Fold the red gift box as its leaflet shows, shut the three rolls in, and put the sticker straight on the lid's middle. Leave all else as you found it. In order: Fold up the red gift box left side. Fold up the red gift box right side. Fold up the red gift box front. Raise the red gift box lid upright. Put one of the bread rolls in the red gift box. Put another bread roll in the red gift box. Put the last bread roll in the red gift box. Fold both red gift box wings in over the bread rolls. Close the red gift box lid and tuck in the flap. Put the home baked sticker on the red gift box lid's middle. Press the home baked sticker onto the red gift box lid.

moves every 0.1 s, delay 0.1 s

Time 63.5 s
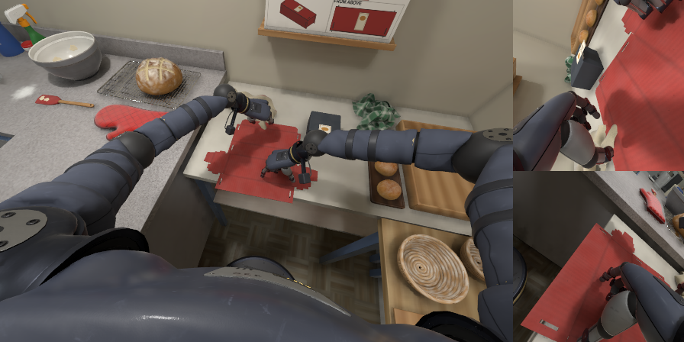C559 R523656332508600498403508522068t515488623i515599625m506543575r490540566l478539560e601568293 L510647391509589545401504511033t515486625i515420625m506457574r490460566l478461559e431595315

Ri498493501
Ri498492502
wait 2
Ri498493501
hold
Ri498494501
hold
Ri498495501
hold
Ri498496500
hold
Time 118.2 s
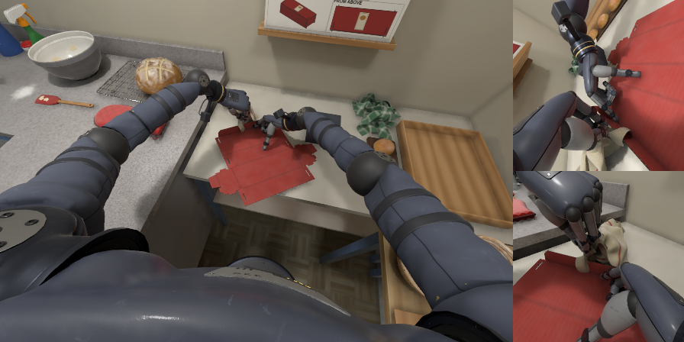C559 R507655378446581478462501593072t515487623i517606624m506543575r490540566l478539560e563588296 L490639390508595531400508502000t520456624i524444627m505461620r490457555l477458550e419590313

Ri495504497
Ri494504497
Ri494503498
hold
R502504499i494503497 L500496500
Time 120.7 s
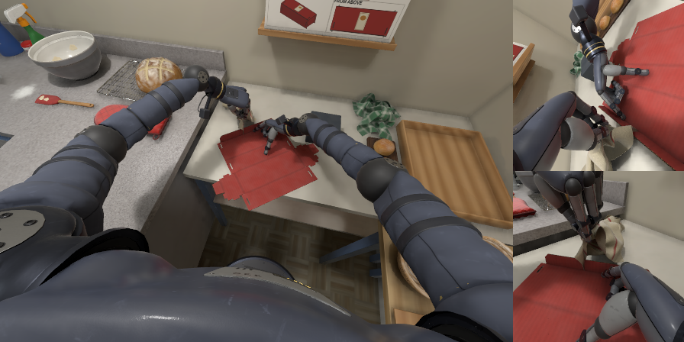C559 R509658375445581479463500593077t517484622i516609623m506543575r490540566l478539560e570591294 L491635389508595531400508502000t521456624i525444627m505463618r490457555l477458550e418588314

Rt492507502i493482504 L501488499
Rt493507502 L499495498
Rt493507502 L499500499t498474487i494520492m500500501r500499500
Ri497483504 L500499500t497482492i495516494m501497503r500499499l501499500
L500497500t497485494i497515495m501495504
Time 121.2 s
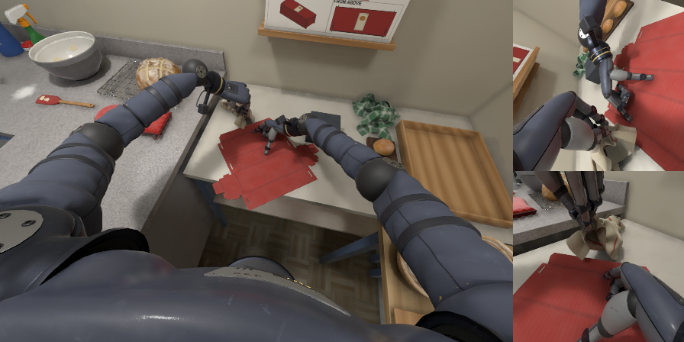C559 R509658375446581479463500593074t515486622i514607623m506543575r490540566l478539560e569591294 L491630389509594532400509502000t520456624i524444627m505464618r490457555l477458550e417587315

Rt494507502 L500497500l501500500
Ri497483504 L500496501r500500501
Rt493508502 L501496501
L501497501m500498502
Ri497482504
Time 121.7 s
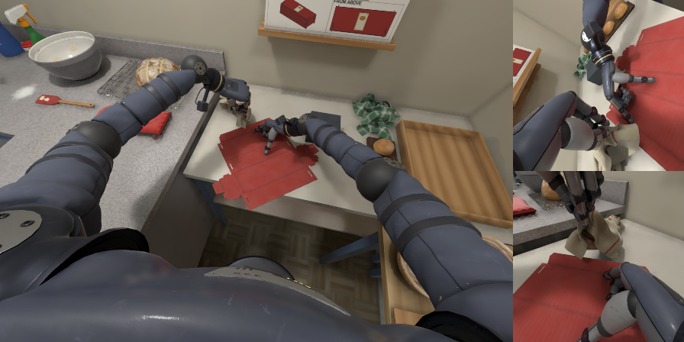C559 R509658375446581479463500593073t515486622i514606623m506543575r490540566l478539560e569591294 L491627388509595531400508502000t521457624i527445627m505462620r490456556l478458550e416586315

Rt493509502
Ri498482504
hold
Rt493510502
hold
Rt493511502 L501502503
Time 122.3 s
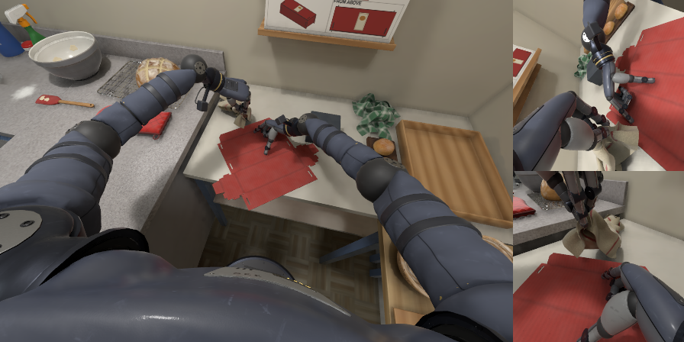C559 R509658375445581479464500593074t516486622i515606623m506543575r490540566l478539560e569591294 L491627388509595531400508502000t521457624i527445627m505462620r490456556l478458550e416586315

Ri498481504
L501502503
Rt493512502
hold
Rt492512503i497482504
Rt492513503
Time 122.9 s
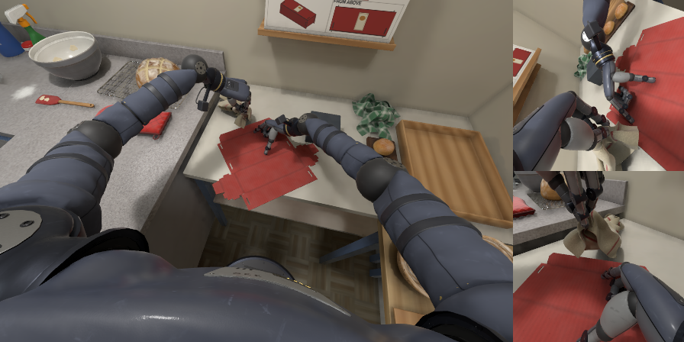C559 R509658375445581479464500593073t516486622i516606624m506543575r490540566l478539560e569591295 L492627389509595531400508502000t521457624i527445627m505462620r490456556l478458550e416586315

Ri497483504
hold
R501508497 L504502511504497500500
R499501500t492512502e500494503 L511502522510493500500
R500494502i497485503 L515503529514491500500t497483493
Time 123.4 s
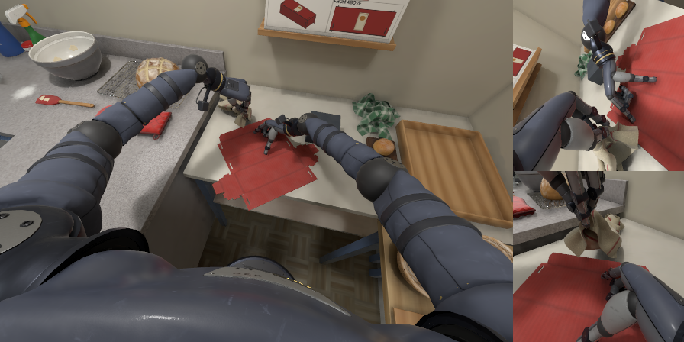C559 R509658375446581478464501593070t515489623i515605624m506543575r490540566l478539560e570591295 L492627390508594533400508501000t521457624i527445627m505462620r490456556l478458550e417586315

R502488501t495507501 L516502531516490500500t497480491i494516494m500499500l500500501
R508482499t500499500i499498500 L516502530516490500500t498476489i493518493m500501499
R513478496500499500500t505491499i501511498 L517501528516490499500t498473487i493519492m500503498
R518482491502496499500t506490498i502514497 L517502528515491500500t499470485i493522491m499505497
R521487488503493498500t505493498i502512497 L518503528514491500500t500467482i494524489m499506496
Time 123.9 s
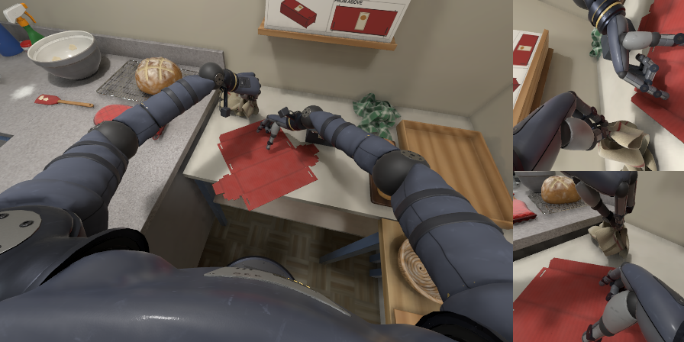C559 R512650374447581477463502593058t510495625i513594627m506543575r490540566l478539560e578586295 L500628406501582558402511486000t519456624i524444627m505462620r490456556l478458551e425588317

R521494486504489496500t503496499 L519503528512491501500t500467482
R520498486506486495500 L520504526510492501500i492523490
R519501485507484495500i501502499 L520504526509492501500
R520502485507483494500 L520504525508492501500
R520503485507483494500e512496496 L521504524508492501500
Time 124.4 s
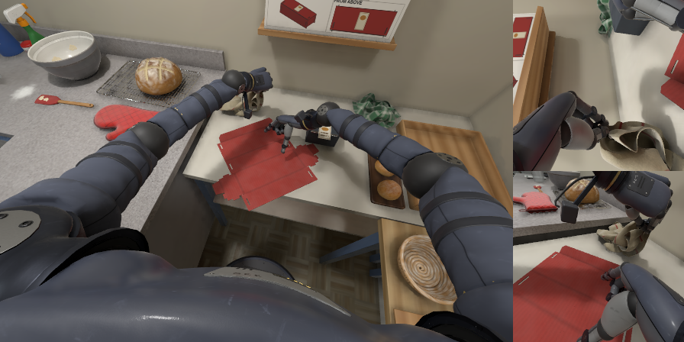C559 R523647367458587475445497583071t515487623i515604624m506543575r490540566l478539560e590584291 L509630421490569572405513473000t520455624i525444627m505462620r490456556l478458551e443592319

R519502486507483494500 L520506522507493501500
R518502486507483494500 L518510516505494501500i494525489
R518502486507483494500 L514512510503496501500
R517501486507483494500 L510516503501497501500
R517501486507483494500 L506518498t499472486i495522491m499504498r500500499
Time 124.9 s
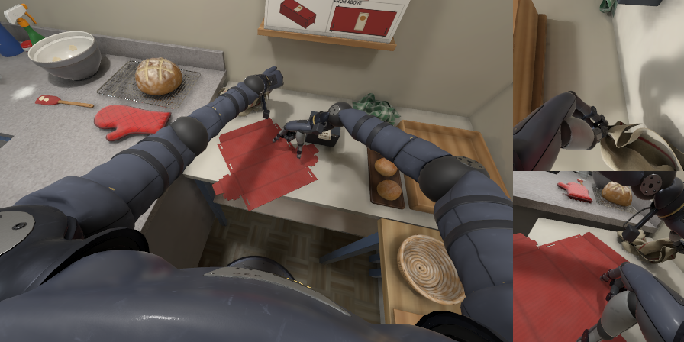C559 R533649360476595477421495561070t515487623i516601625m506543575r490540566l478539560e596583289 L518634431480562576408515464000t520455624i524444627m505462620r490456556l478458551e466588320

R516501487508483494500 L504520494499499500500t498480491i496518493m500501500l500500499
R517501487508484494500 L503520493498500500500t497485494i497516495m500498502
R516500487507484494500 L502518493497500500500m500498501e519491498
R516500486507483493500e511492496 L501515493497500500500l501500500e515494498
R515500486507483493500e511492496 L499513493497499500500
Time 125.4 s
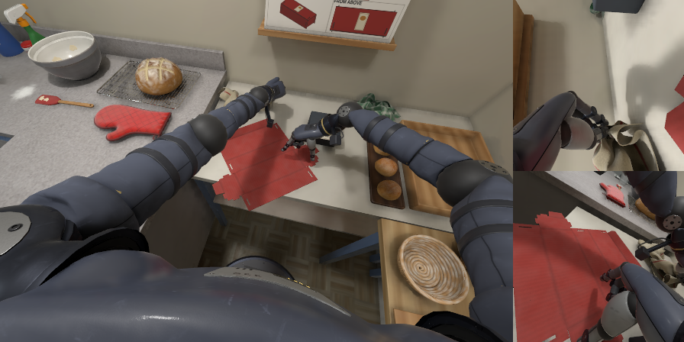C559 R543650353493599487406498534070t515487623i516601625m506543575r490540566l478539560e603581286 L521644429479563575408514463000t520456624i525443627m505462620r490456555l477458550e477584319

R514500487507483494500e511493495 L498515492496500500500
R514500487507483494500 L499515491495500501500
R513500487507484494500 L499515491496500501500
R510500491505489496500 L500510493497500500500
R505500495502495498500
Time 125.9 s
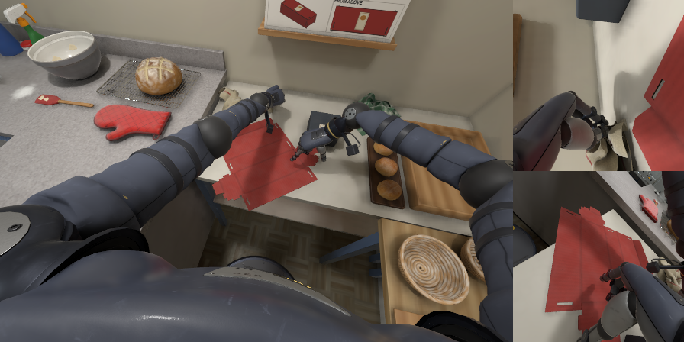C559 R552650346507600501400507503070t515487623i516601625m506543575r490540566l478539560e610577283 L521651424478568570408510461000t520456624i525443627m505462620r490456555l478458550e479585317

hold
hold
hold
hold
hold
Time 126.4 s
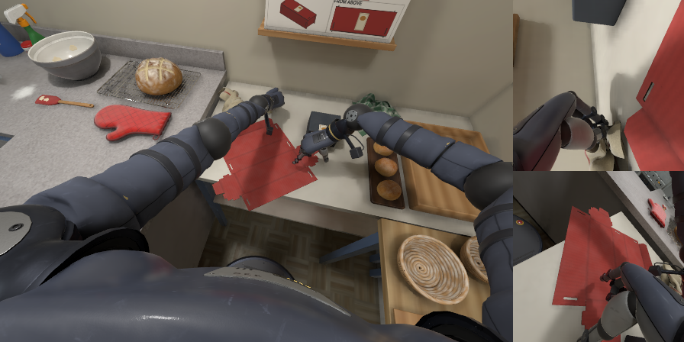C559 R553650345509600503400509499070t515487623i516601625m506543575r490540566l478539560e610577282 L520653424478569569408510461000t520456624i525443627m505462620r490456555l478458550e479586317

L500500500
Lt496491496i498508497m500499500
Lt495510502i499488502m499503489r500501501l500500501
Lt495531504i496467501m500503471r500502503
Lt495550501i493456497m501498462r500501505l501502505
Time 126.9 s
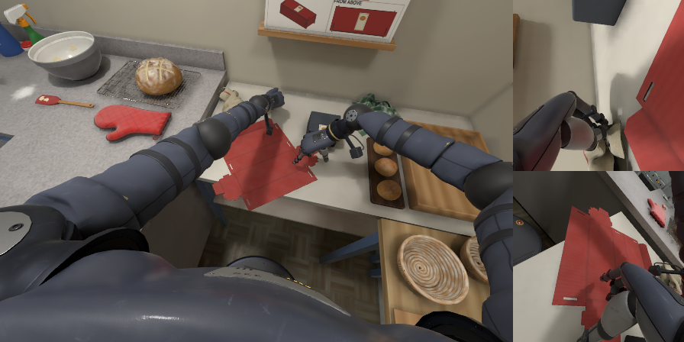C559 R553650345509600503400509499070t515487623i516601625m506543575r490540566l478539560e610577282 L520653424478569569408510461000t520459625i524437629m505463614r490457556l478458551e479586317

Li492466495m502494470r500502505l501503506
Lt500525496i495481495m501492484r500501504l501502506
Lt500514496i497493497
Lm500497498r500500502l500500503
Lr500500502
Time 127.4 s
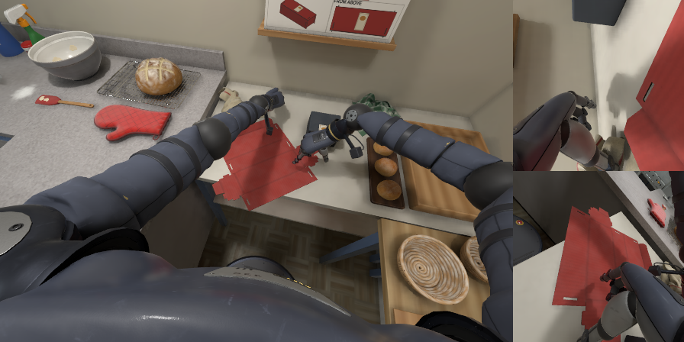C559 R553650345509600503400509499070t515487623i516601625m506543575r490540566l478539560e610577282 L520653424478569569408510461068t515509624i516395624m506457575r490459562l479461558e479586317

Lr500500502
Lt500501500r500500502
hold
hold
Lr500501501
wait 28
L503495500499501500500e491502503
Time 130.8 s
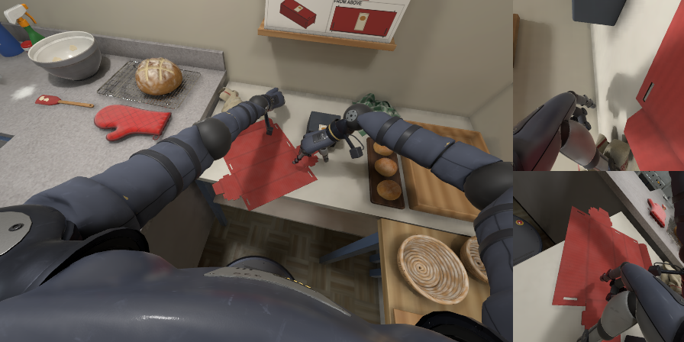C559 R553650345509600503400509499070t515487623i516601625m506543575r490540566l478539560e610577282 L520653424478569569408510461072t515512623i515394623m506456575r490460566l478461559e479586317

L505490500500500500500e481505505
L504487500e478506505
L503486498
L503481495499500500500
L502480489498501500500
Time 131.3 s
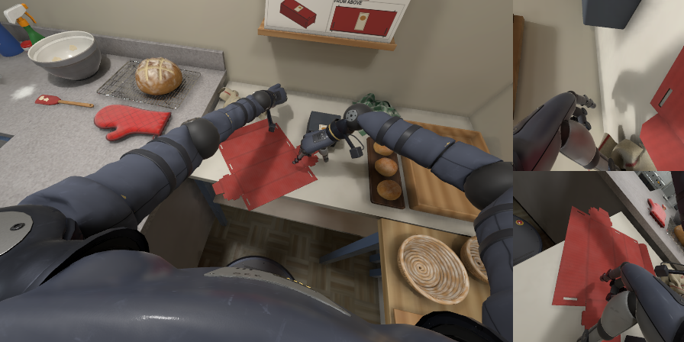C559 R553650345509600503400509499070t515487623i516601625m506543575r490540566l478539560e610577282 L522648424478569569408510461072t515512623i515394623m506456575r490460566l478461559e470588319

L497483479495502499500
L489489469492503498500
L483493460490504498500
L479496454489505498500
L478498451488505498500
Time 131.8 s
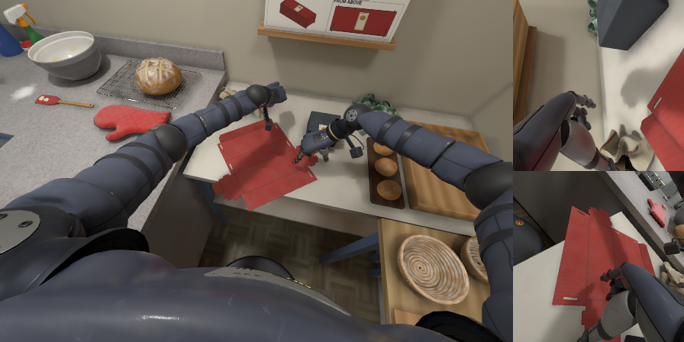C559 R553650345509600503400509499070t515487623i516601625m506543575r490540566l478539560e610577282 L519640410482576563407508464072t515512623i515394623m506456575r490460566l478461559e448594318

L478499450487505498500
L478499450486505498500
L478500451486505497500
L478501451487505498500e462496486
L479504451487505499500e466493487
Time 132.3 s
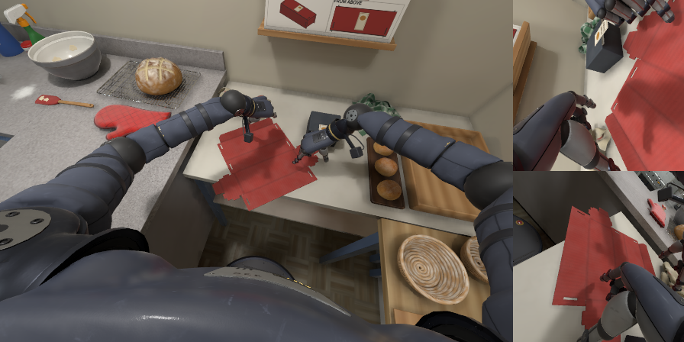C559 R553650345509600503400509499070t515487623i516601625m506543575r490540566l478539560e610577282 L507640384490588546404504471072t515512623i515394623m506456575r490460566l478461559e423596311

L481506451486505500500e470493488
R500500500 L483509451485506501500
L483511451485506502500
L484513451486506502500
L484513451486506502500
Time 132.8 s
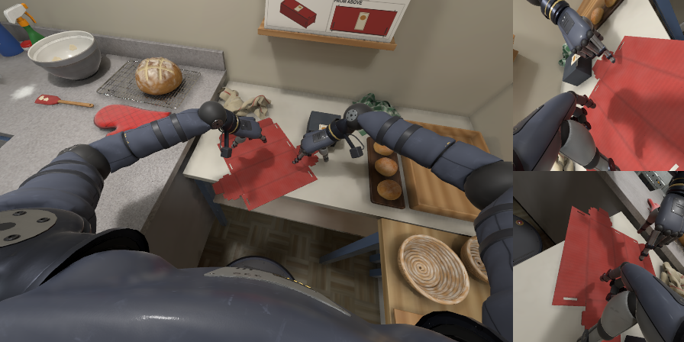C559 R553650345509600503400509499070t515487623i516601625m506543575r490540566l478539560e610577282 L497643357493597525402498480072t515512623i515394623m506456575r490460566l478461559e407593304

L484513451485506502500e483494489
L484513452485506503500
L486512458487506502500
L493507476
L498502493
